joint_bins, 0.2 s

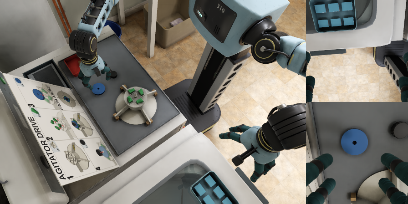R joints 88 13 -89 59 88 -89 -140, 579 -73 116, 0 1 -100, -100 -9 0, 59, tips 19 -38 131, 19 38 131, -19 38 131, -19 -38 131. L joints 25 114 -9 107 -63 99 -78, 350 450 300, 0 0 -100, 0 -100 0, 112, tips 19 66 131, 19 -66 131, -19 -66 131, -19 66 131. Torso joints 756. Base. Camera 648 421 882, -25 -35 -90, -86 51 4

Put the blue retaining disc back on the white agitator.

121 128 127 125 124 134 125 135 128 128 128 128 128 128 128 128 128 128 128 128 129 128 127 128 128 128 128 255 128 128 128 128 128 128 128 128 128 128 128 128 128 128 128 128
